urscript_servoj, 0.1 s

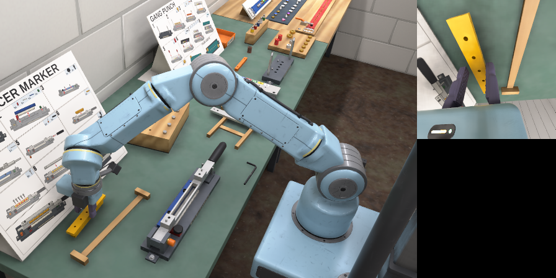R joints -19 52 20 78 -37 62 -67, 590 310 895, 0 0 -100, -100 -7 0, 31. Torso joints 519. Base. Camera 85 862 1717, 28 -73 -62, -90 -42 9
servoj([-0.3311, 0.9061, 0.3545, 1.3681, -0.6392, 1.0829, -1.1666])
rq_move(146)
set_torso([0.519])
set_base([0.000, 0.000, 0.0000])

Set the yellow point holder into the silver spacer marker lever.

servoj([-0.3321, 0.9086, 0.3543, 1.3628, -0.6399, 1.0862, -1.1684])
rq_move(255)
